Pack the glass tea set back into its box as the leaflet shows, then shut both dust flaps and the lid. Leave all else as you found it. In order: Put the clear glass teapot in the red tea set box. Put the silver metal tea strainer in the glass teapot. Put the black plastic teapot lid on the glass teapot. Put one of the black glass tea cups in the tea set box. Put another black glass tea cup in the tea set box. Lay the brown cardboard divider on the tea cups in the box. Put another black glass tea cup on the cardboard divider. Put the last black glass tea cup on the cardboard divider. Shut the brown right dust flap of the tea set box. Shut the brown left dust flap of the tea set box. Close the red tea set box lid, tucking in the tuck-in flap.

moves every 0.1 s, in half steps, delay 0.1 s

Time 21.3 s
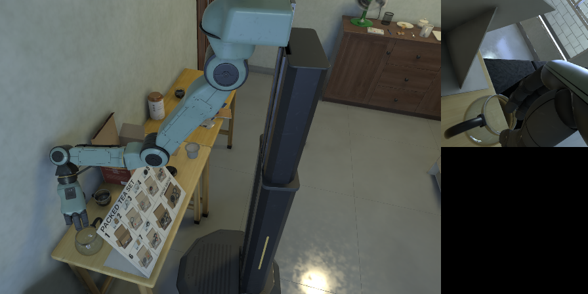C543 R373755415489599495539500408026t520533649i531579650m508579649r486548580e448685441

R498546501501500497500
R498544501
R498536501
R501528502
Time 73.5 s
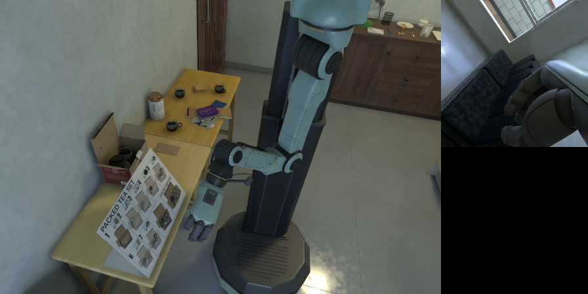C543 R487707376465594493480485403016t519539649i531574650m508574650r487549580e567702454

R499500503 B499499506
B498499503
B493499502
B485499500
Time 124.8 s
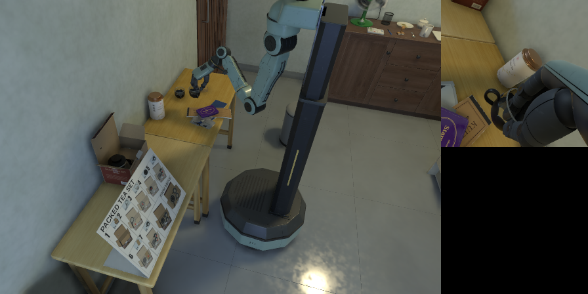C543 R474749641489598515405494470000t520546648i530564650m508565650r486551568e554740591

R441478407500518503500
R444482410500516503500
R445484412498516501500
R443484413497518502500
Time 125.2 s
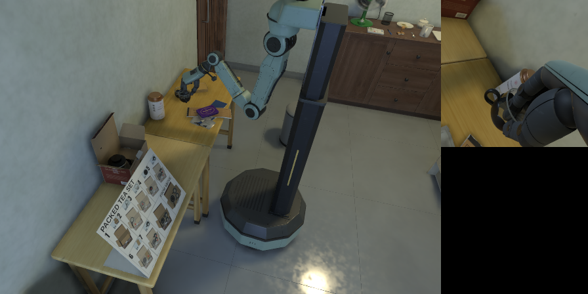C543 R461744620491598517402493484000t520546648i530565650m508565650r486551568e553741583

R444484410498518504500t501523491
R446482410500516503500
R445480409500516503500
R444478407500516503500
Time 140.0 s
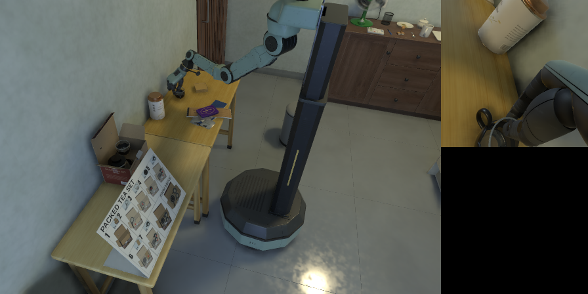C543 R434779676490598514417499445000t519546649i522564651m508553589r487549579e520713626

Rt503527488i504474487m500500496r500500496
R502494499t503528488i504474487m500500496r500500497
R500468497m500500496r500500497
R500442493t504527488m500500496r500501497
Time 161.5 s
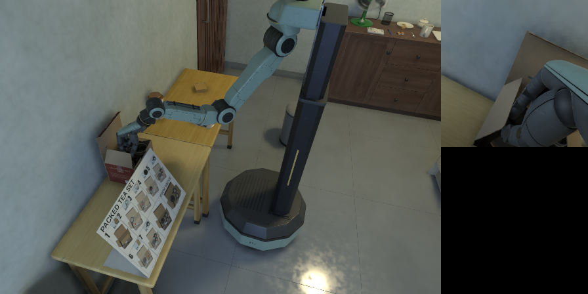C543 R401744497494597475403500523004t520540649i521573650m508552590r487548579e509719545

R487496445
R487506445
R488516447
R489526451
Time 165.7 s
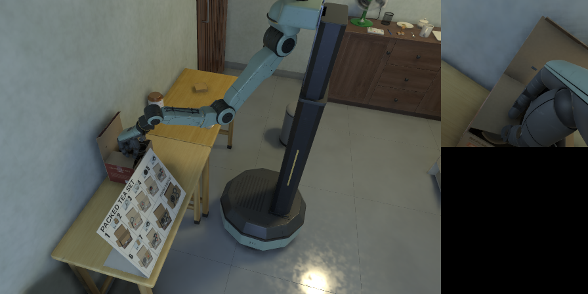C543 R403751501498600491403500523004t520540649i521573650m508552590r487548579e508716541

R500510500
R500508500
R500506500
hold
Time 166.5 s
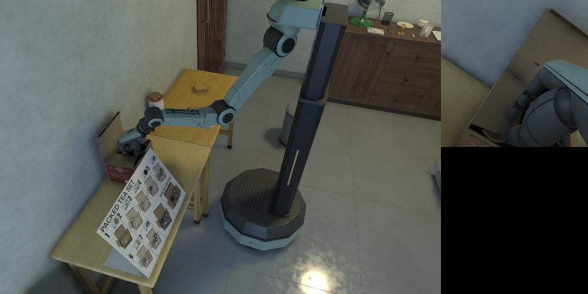C543 R402754501498600492403500523004t520540649i521573650m508552590r487548579e508717542

hold
hold
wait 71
R501472504501500504500t500496500i500503500
R499444513503500508500t499493500i499507500
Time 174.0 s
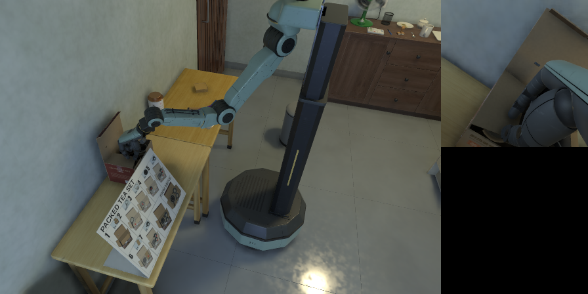C543 R402754501498600492403500523004t520540649i521573650m508552590r487548579e508717541

R501430534508500521500t500490500i499509500
R502428556513502535500t500489500i499511500
R503428568518502541500t500489500i499511500
R501426569519502543500t500489500i499511500
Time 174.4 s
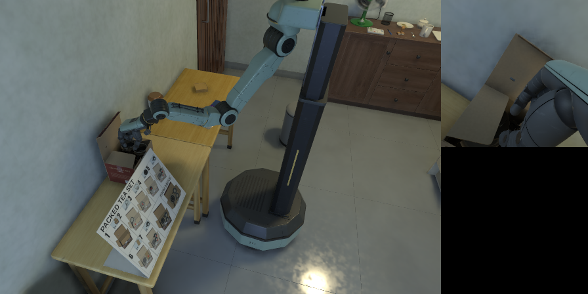C543 R402739508482598497404483523018t519530649i520582650m508552590r487548579e513721544

R499434563518502541500t500490500i499510500
R498444554514502537500i500506500
R499458543512502526500
R500470530509502518500
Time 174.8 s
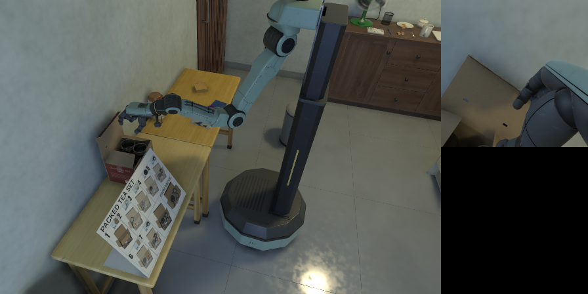C543 R400724522453588509415452520037t519518649i519595650m508552590r487548579e522729550

R499484513506502511500
hold
hold
hold
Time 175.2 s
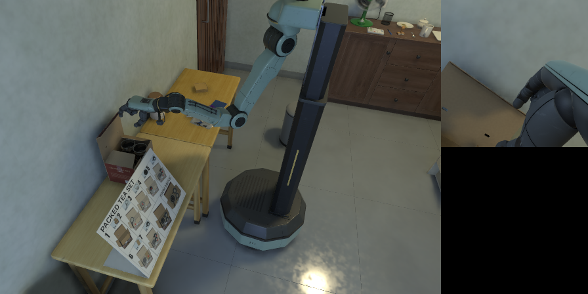C543 R400719527446583513419444519038t519517649i520596650m508552590r487548579e525730551

hold
Rt500497501i500505501m500500505r500500501
Rt500488501i502514501m499503523r500498515
Rt500478500i505519500m497528548r498512546
Rt501480499i506523498m497564551r497546562
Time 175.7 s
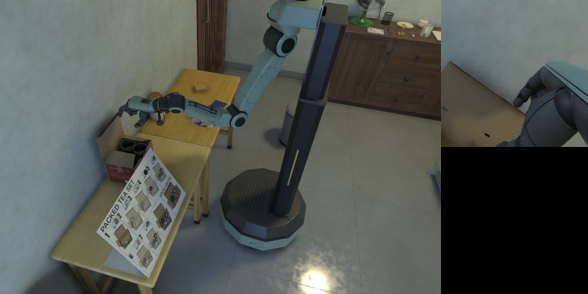C543 R400720526446583513419444519046t519512650i520602651m508552598r487547584e525730551

Rt500483498i505516498m499560533r496574546
Rm500541510r499563517
Rt500495499m500518500
Rr501512498
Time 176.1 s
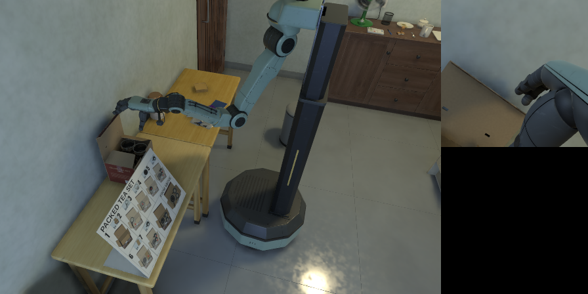C543 R400720526446583513419444519113t519489648i526625649m505617651r483615647e525730551

hold
R497500502t500502501i501498501m500499500r500499500
R485502506t500505501i500496501m500497500r500498500
R472506509t500504501m500498500
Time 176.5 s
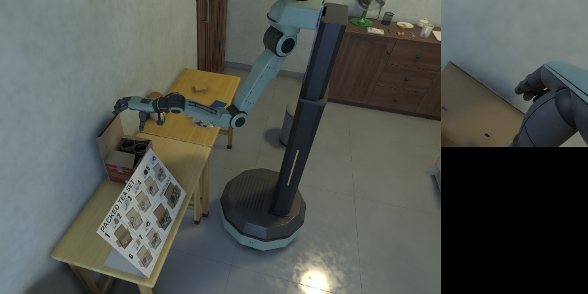C543 R400720527446583513419444519115t520487648i527625649m505625650r484625645e524730551

R464506509t500502501i500501500r500497500
R466508508t500506502i500501500m500498501
R479518505t500501500i500503499m500498500
R494528502t500503501i501500500m500497500
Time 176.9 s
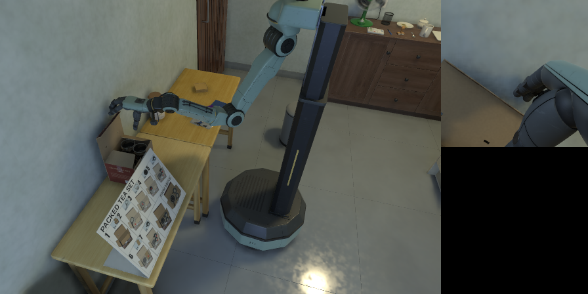C543 R393721528446583513419444519109t520493649i527619651m505622650r484622645e520728551

R498532501t500497499i500503499m500499500
R503534500i500501499
R526530495500500503500m500501500
R546524488
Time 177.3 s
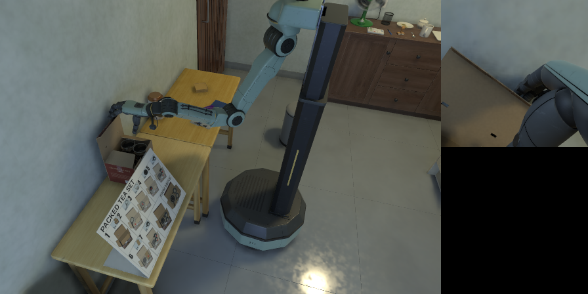C543 R392728529446583513419444519109t520493649i527621650m505620650r484621645e522729552

R527530493501500504500
R494542502501500504500t500502500i500499500m500498500r500498500
R479548505t500503501i500497501m500499500
R484544505t500507501i500495501m500498500r500497500
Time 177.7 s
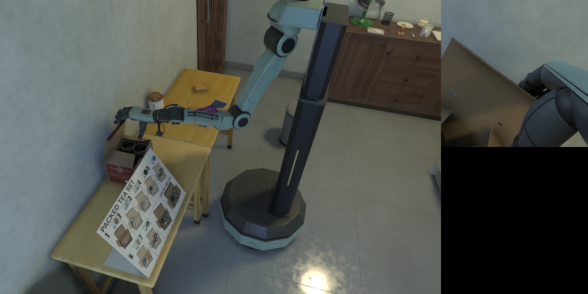C543 R397735527443581513421441519109t520492649i527621650m505620650r484621645e528732554

R504528499t500510502i500494501m500498500
R525512494501500502500t500510501i500495501m500497500r500498500
R533504491t500508501i500496501m500497500
R531504492t500506500i500496500m500497500r500498500
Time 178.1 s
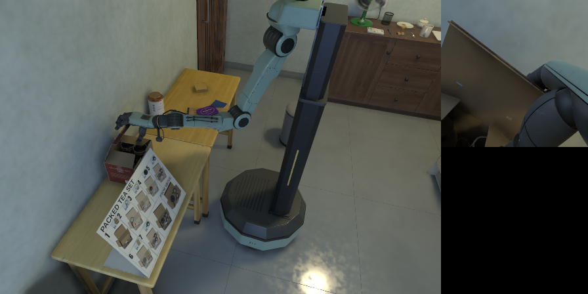C543 R397742527443581514421441518095t520502651i527614651m505618650r484618645e530733554

R530506493t500505500i500496500m500497500
R528506494t500505500i500496500m500497500
R518504497m500497500
R506502498t500498499i500500499m500499500
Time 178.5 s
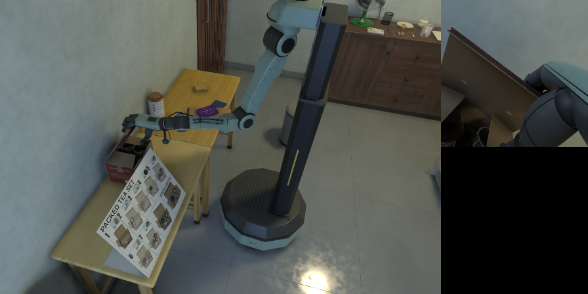C543 R404743526442581514422441518083t520509651i527609651m505614650r484616645e536736555

Rt500494499i500503499
Rt500492499i500504499m500501500
Rt500489499i500506500m500503500
Ri500505500
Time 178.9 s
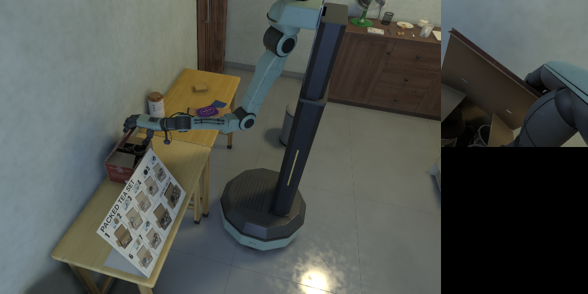C543 R405743525443581514421441518087t520505650i527611650m505613650r484616645e536736556

hold
hold
R497504500497500492500i500501500m500499500r500499500
R493508500495500484500t500503500i500498500m500496500r500496500
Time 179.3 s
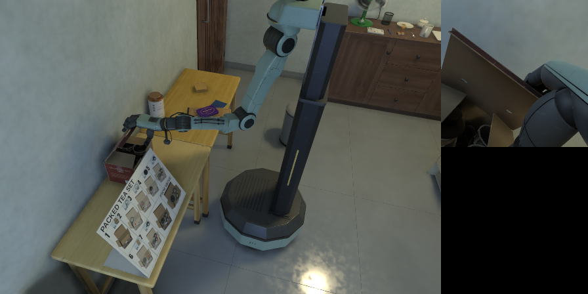C543 R405743525443581514421441518099t520497649i527616650m505615650r484616645e536736556

R493506498496498481500i500497500
R495502494496498481500t500503500
R496498491496498481500t500499500i500501500
R496500488496498481500t500504500i500499500m500498500r500498500
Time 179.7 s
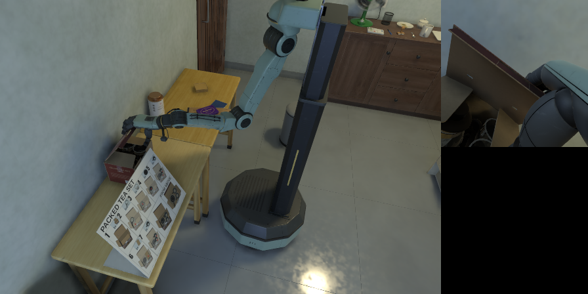C543 R404745525454588511414453519093t520500649i527613650m505612650r484612645e531734554

R496500488496498481500t500513501i500494501m500495500
R494500489496498481500t501523500i500488501m500493500
R494500489496498481500t501523499i500486500m500492499
R494500489496498481500t500513499r500498500
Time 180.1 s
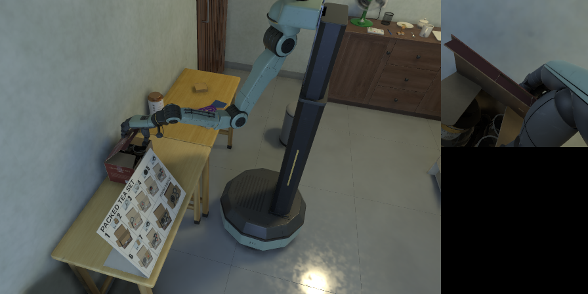C543 R403745522467594507408467519076t520513650i527607651m505607650r484611645e524730551

R497500482495496484500t499484499i500505499m500503500
R499500476495494484500t499487500i500502499m500498501r500491500
R501500472497494482500t499487500i500504500m500501501r500495500
R503502473497496482500i500501500r500498500
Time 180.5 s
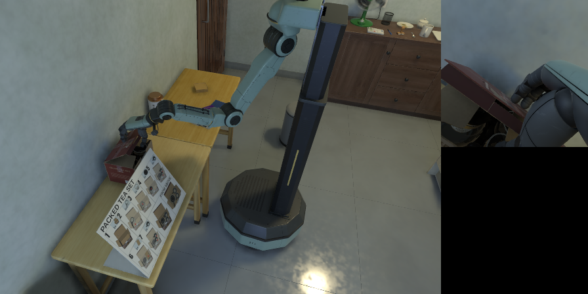C543 R403746518481598503404480517073t520512649i527604650m505605650r484607645e518726549

R501502482497496485500t500497500m500502500
R499504488499496488500t500499500i500500499m500500499
R500506490498496491500
R500504490498496491500m500499500
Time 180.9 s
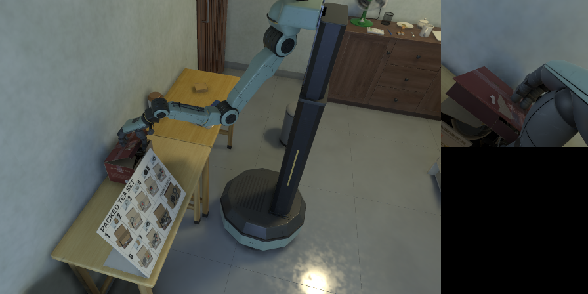C543 R404747513492600502401492514077t519508649i527604650m505604650r484605645e512722546

hold
R500502500499500498500
Rr500499500
hold
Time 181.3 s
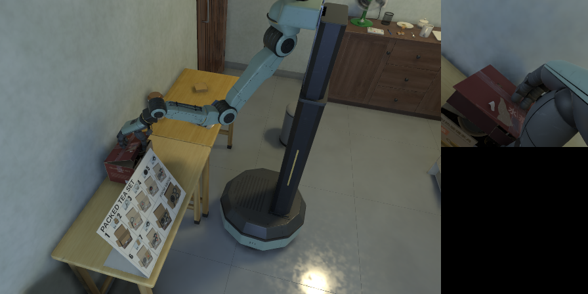C543 R404748512496600501401496513076t519508649i527604649m505603650r484605645e511720546

Ri500498500m500498500r500498500
R502504499501500504500t500499499m500499500
R504508499500500507500t500505500i500495501m500498500r500497500
R507508500502500509500t501511500i500493501m500497500
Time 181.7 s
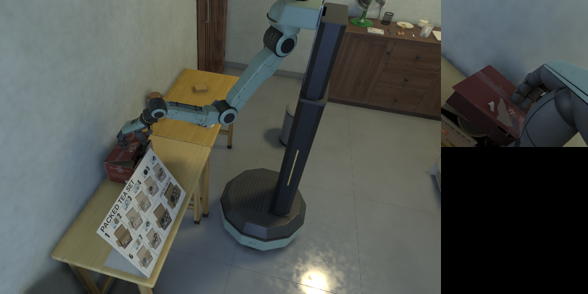C543 R404748512495600501401495513076t519508649i527603649m505603650r484603645e511721546

R506508501502500509500t501515500i500491500m500495500r500494500
R503510500503500510500
R503514500501500512500t500512499i500491499m500494499r500494500
R506514501501500512500t500512498i500490499m500493499r500495500
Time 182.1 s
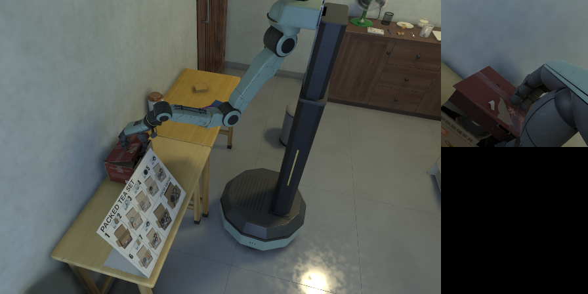C543 R405749512487599502402486513065t520515649i527598650m505601650r484598645e516724547

R506512501503500510500t500512498i500490499m500493499r500495500
R504512499503500510500t500512499i500490500m500493500r500496500
R506514501503500510500i500490499m500493500r500496500
R506514501500500507500t501511499i500490499m500493500r500497500
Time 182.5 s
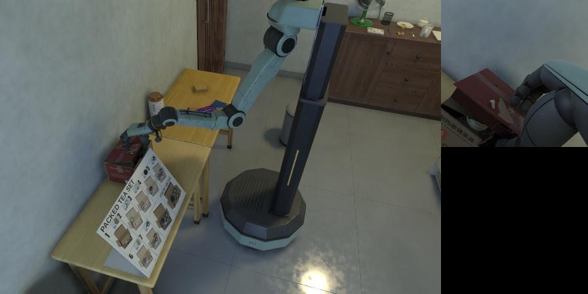C543 R405751512476597503404476512057t520520648i527595650m505597649r484592645e522728548

R503516500501500504500t500512498i500490499m500493499r500497500
R503516500501500504500
R504518499501500504500
R504518499501500502500
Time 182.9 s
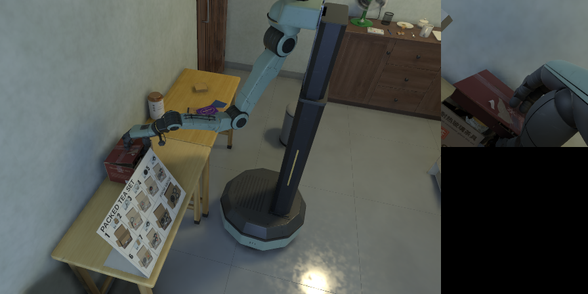C543 R406752512468595504406468512054t520520649i527593650m505595650r484588645e526730550

R504518499501500502500
R503516500
hold
hold
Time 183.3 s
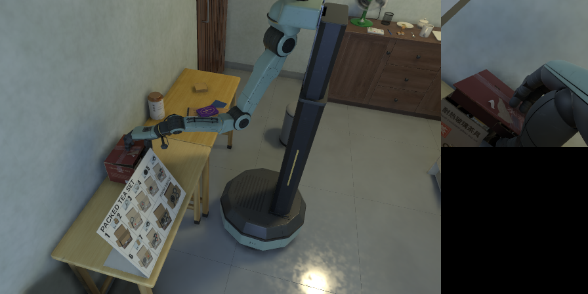C543 R406754512464593505408463512054t520521648i527593650m505595650r484588645e529732551

R500500500500500500500
hold
hold
hold
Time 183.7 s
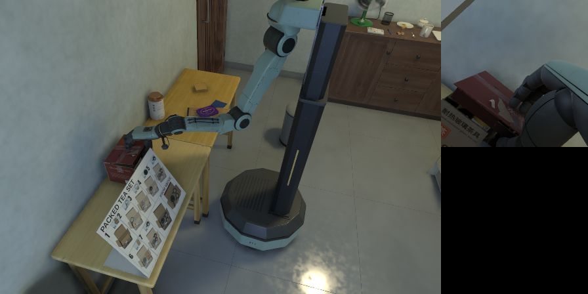C543 R406754512462592505409461512051t520522648i527591650m505593649r484588645e529732551

R500500500500500500500
hold
Rt501512499i500491499m500494500r500497500
hold
